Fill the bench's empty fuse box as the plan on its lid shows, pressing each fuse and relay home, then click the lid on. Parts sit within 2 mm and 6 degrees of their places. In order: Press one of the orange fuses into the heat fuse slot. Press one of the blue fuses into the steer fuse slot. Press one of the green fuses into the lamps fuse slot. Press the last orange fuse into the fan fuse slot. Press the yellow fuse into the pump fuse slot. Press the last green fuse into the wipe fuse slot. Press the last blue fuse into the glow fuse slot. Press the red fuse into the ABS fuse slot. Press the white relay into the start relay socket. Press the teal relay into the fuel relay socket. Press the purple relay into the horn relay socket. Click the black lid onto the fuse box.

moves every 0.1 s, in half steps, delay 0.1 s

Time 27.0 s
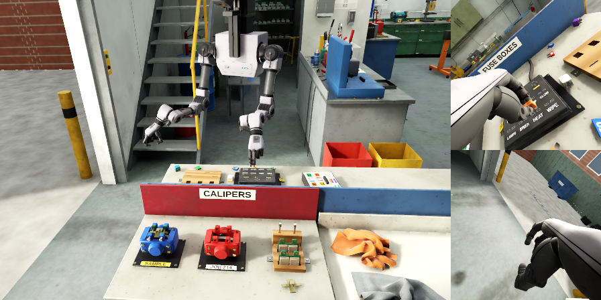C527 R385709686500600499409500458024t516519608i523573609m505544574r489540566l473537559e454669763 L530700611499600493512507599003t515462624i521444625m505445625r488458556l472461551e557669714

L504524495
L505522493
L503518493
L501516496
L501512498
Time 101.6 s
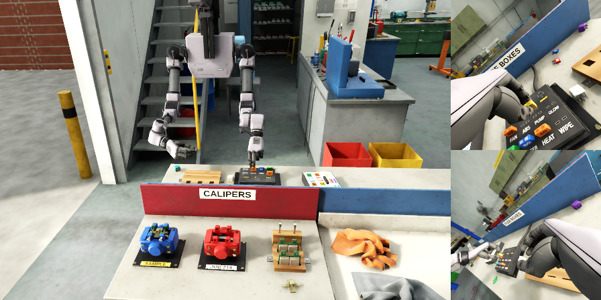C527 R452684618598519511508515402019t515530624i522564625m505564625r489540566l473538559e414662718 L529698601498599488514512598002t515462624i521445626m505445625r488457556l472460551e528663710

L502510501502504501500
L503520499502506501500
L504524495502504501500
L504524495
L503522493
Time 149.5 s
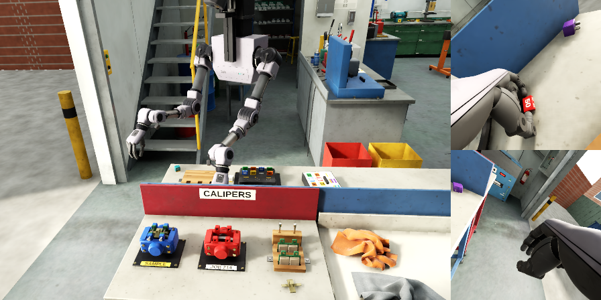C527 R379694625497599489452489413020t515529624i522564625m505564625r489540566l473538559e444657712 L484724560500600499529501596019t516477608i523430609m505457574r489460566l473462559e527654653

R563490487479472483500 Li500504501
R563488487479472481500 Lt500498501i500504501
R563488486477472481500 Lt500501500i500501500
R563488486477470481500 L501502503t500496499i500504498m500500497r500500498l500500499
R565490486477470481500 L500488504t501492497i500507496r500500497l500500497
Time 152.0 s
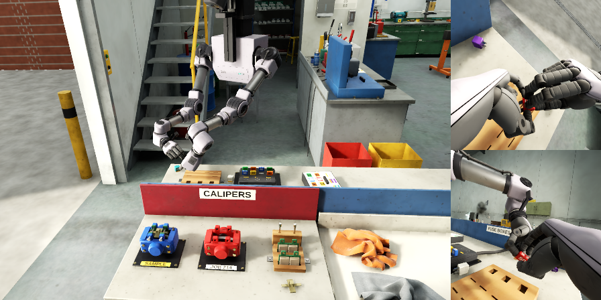C527 R444691606567563460510439421020t515529624i522564625m505564625r489540566l473538559e447657710 L447696605485554582556436552014t515474608i523435609m505455562r488457556l472460551e512637645

R501500498t500504500i500496500m500496500
R503502497497500501500i500496500
R503502497t500504500i500495500m500495500
R501502498499500502500t500504500i500495500m500495500
Ri500495500m500495500
Rt500503500m500495500
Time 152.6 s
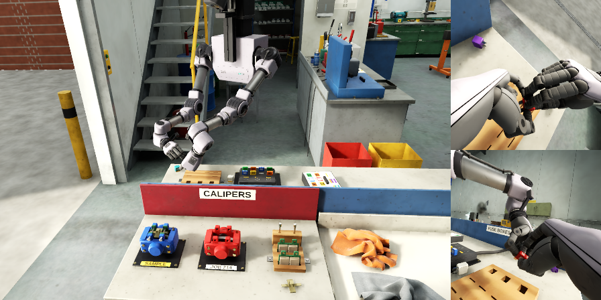C527 R445691605567563460511439422010t515534624i521559625m505558625r489540566l473538559e447657710 L447696605485554582556436553014t515474608i523435609m505455562r488457556l472460551e512637645

Ri500501500m500501500
Rt501509497i500495498m500496498r500500499l500500499
Rt502519493i499489496m500491495r500500497l500500497
Rt503526488i499485494m500486493
Rr500500497 B500501500
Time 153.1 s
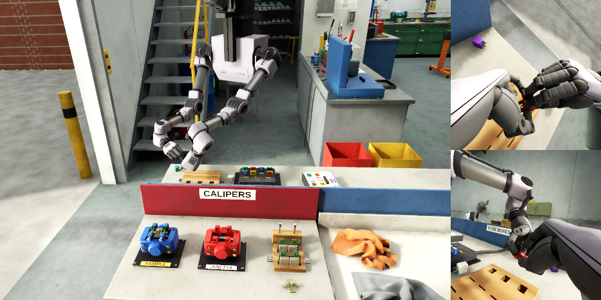C527 R444691605567563460511439422004t515537624i521557625m505556625r489540565l473538558e447657710 L447696605485554582556436553014t515474608i523435610m505455562r488457556l472460551e512637645

Rt503525489i499485494m500486493r500500497l500500498 B498505502
Rl500500498 B495512506
Rr500500497l500500498 L503500499 B492521511
Rm500487493l500501498 B489530515
Rr500501497l500501498 B485538518
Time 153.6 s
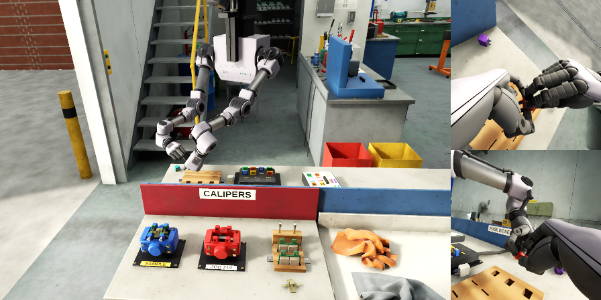C527 R451691604567563461512439422003t515538624i521556625m505555625r489540560l473538555e452657708 L453696603484554582555436553014t515474608i523435610m505455562r488457556l472460551e518637644

B482545522
Rr500501498l500501498 B480552525
B478557528
R503500499 B475563530
Rr500501499l500501499 B473566532
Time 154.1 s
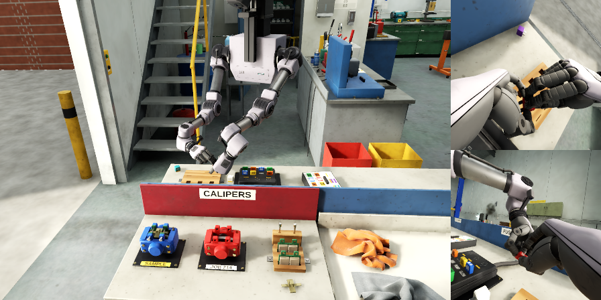C527 R486691594570563466518439423003t515538624i521556625m505555625r488542557l472539552e479657698 L488696593477554581551436558014t515474608i523435610m505455562r488457556l472460551e550637639

B473568533
Lt503491498i499511495 B473569534
B473568534
B473567533
B474563531
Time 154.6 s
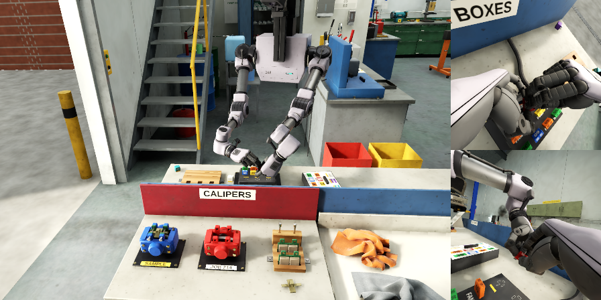C527 R540691584574563475527439426003t515538624i521556625m505555625r488543556l472540551e521657687 L543696584468555577544436563014t515474608i522436610m505455562r488457556l472460551e598637637

R496500500 B476561530
B478556528
B480551525
B483544521
B486536517
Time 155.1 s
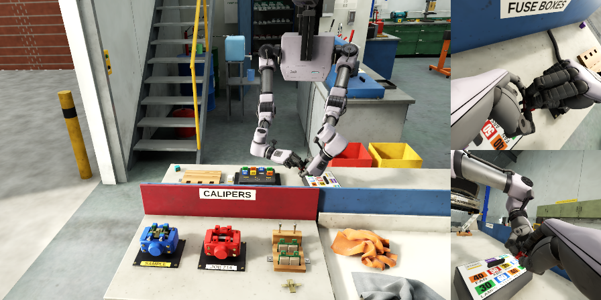C527 R589691582576563483535439429003t515538624i521556625m505555625r488543556l472540551e558657682 L591696582460555574537436568014t515474609i522436610m505455562r488457556l472460551e640637640

B490527514
B492520510
B496511505
hold
hold
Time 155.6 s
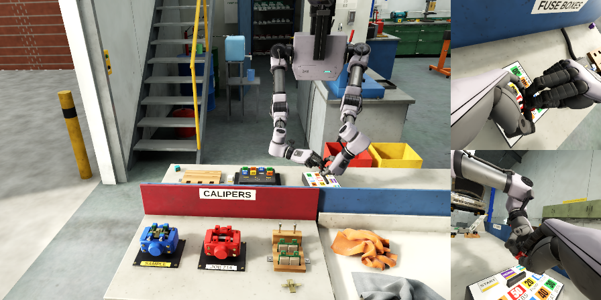C527 R609691583577563486538439431003t515538624i521556625m505555625r488543556l472540551e574657681 L612696583457554572534436569014t515474609i522436610m505455562r488457556l472460551e658637643

hold
hold
hold
hold
R497498501 L497498501t502493497i499508496
R496496500 L498496499t501497499i500503499
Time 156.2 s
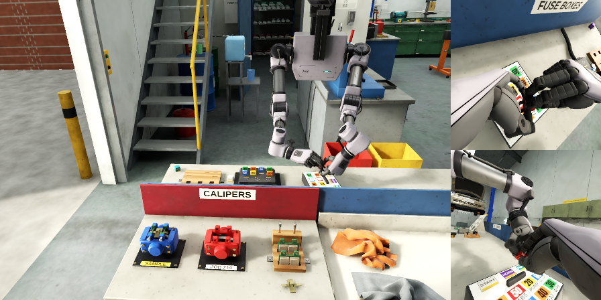C527 R609691582576563486538439431003t515538624i521556625m505555625r488543556l472540551e574657681 L611696583457554572534436569014t515474609i522436610m505455562r488457556l472460551e658637643

R487490501 L501490492t500501500i500499500
R477484504 L511486483498500499500
R460482508504506506500 L535482481493504497500t500501500i500499500
R447484514508512514500 L555482491484508496500t500502500i501496500m500501503r500501502l500501502
R425492523514522525500 L580484503473512492500t500506500i501493500m500502507r500502506l500501504
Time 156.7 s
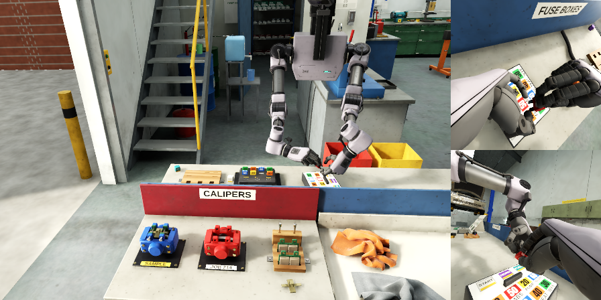C527 R604688583575564486538440430003t515538624i521556625m505555625r488543556l472540551e572658683 L613693580458556571534437570016t516475609i523435610m505455562r488457556l472460551e659636642

R405498530521534534500 L596488513466516489500i501493500m500502507r500503507l501502505
R391500533526540540500 L604488520462520488500t500503500m500501507r500502506l500501505
R389500533527542542500 L606488519460520487500m500500505r500500504l500501504
R388502530526542544500 L609488518460520487500r500500503l500500503
R391504529526542544500 L606488519462520488500m500500502
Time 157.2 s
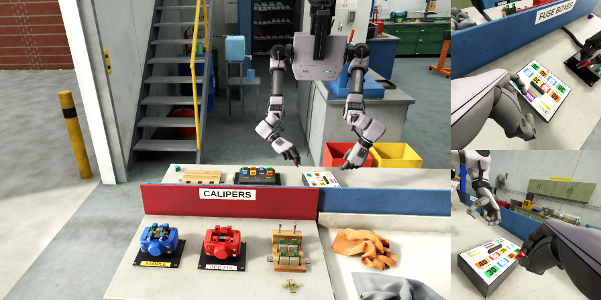C527 R578688590548586482529465411003t515538624i521556625m505555625r488543556l472540551e571665696 L638690582473579555540457581024t516481609i523427610m505457572r489460564l473462558e669653655

R390504531526542544500 L608490520462520488500m500500501
R392504530526540544500 L606490519462520488500
R405508524524534539500t505525489 L606490519462520488500
R425512518519528533500 L604490518461520490500
R453526512513518522500 L600492519463518490500
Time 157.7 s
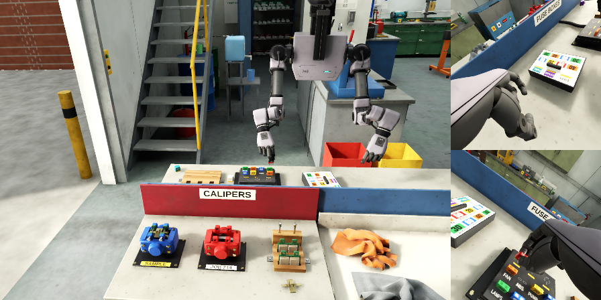C527 R550690598509599492503492400003t515538624i521556625m505555625r488543556l472540551e571666698 L666688586490596527551482584024t516481609i523427610m505457574r489460566l473462559e689664669

R476540506506510511500 L595492519466518489500
R493538502 L570494514473514492500
R498524499501500503500 L544496508482508495500
R499510497 L518500503
L506500500
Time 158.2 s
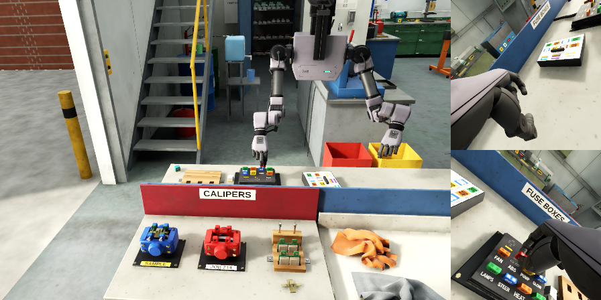C527 R543697600499600497495497400003t516537624i521556625m505555625r488543556l472540551e572666698 L687686589500600501561499579024t516481609i523427610m505457574r489460566l473462559e714664682

L500500500500500500500
R500500500 L500500500
R500502500
R497510501498500499500
R496518500496498499500
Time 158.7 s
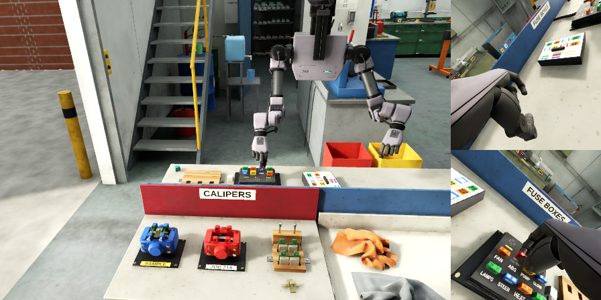C527 R543697600498600498495497400003t516537624i521556625m505555625r488543556l472540551e572666698 L687686589500600500561500579024t516481609i523427610m505457574r489460566l473462559e716663683

R496524499t503525489
R495526496
R496522494
R494518493
R495516496
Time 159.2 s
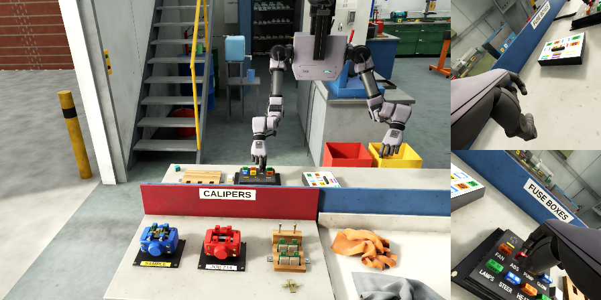C527 R542703599499600496496496400003t515537624i521556625m505555625r488543556l472540551e571667699 L687686589500600500561500579024t516481609i523427610m505457574r489460566l473462559e716663683

R499516497
R500512500
R501508503
R501506503500500500500
hold
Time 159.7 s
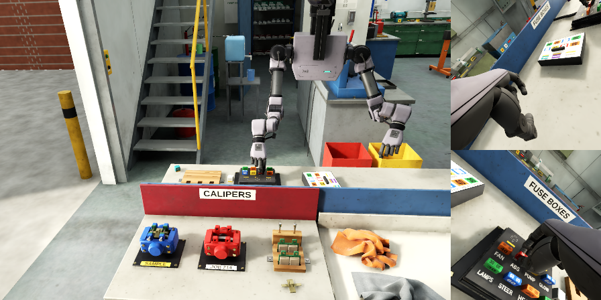C527 R541705598499600496496496400003t515537624i521556625m505555625r488543556l472540551e570666699 L687686589500600500561500579024t516481609i523427610m505457574r489460566l473462559e716663683

Rt504530485i499482492m500485491
R500512504t507543473i498475487m500478486
R502518507t507544471i498474486m500477485
R503524510t508545470i498473485m500476484
R504530512t508544471i498472485m500475484
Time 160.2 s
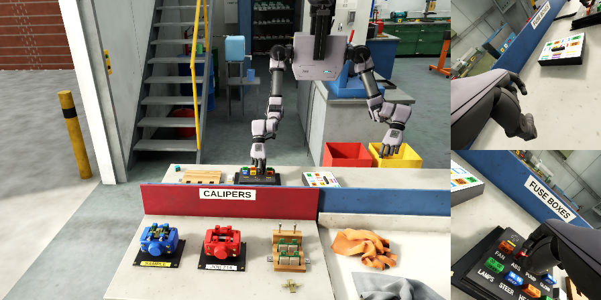C527 R541706598499600495496495400002t515538623i521556625m505555625r488543556l472540551e570667699 L687686589500600500561500579024t516481609i523427610m505457574r489460566l473462559e716663683

R503536514
R504540517t508545470i498473486m500476485
hold
hold
R505532515504500500500
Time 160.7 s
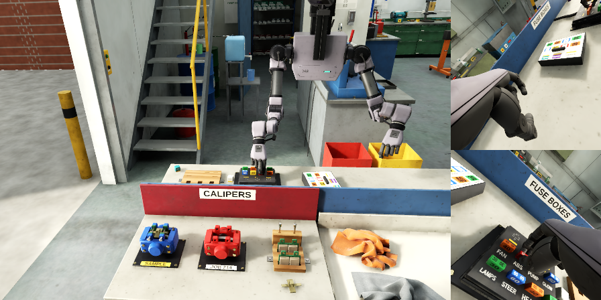C527 R541708599499600493496493400002t514539623i521556625m505555625r488543556l472540551e571667701 L687686589500600500561500579024t516481609i523427610m505457574r489460566l473462559e716663683

hold
R503530514t506536480i498479490m500481489
R503522510t502513495i499493497m500493497
R502510505503500499500t500499500i500501500m500499500
R501504503500500500500m500501500
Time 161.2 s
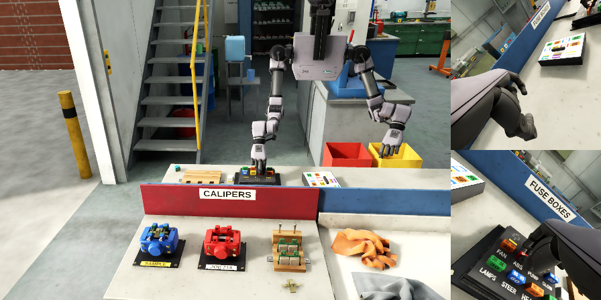C527 R541708599498600494496494400003t515538623i521557625m505556625r488543556l472540551e571667701 L687686589500600500561500579024t516481609i523427610m505457574r489460566l473462559e716663683

R500498500
R500482500t500500499i500500499
R500462500t500498500i500502500m500502500
R496448500t500493500i501506499m500506499r500499503l500499502
R485450501500502500500t500490501i501509500m500510500r500498506l501498505
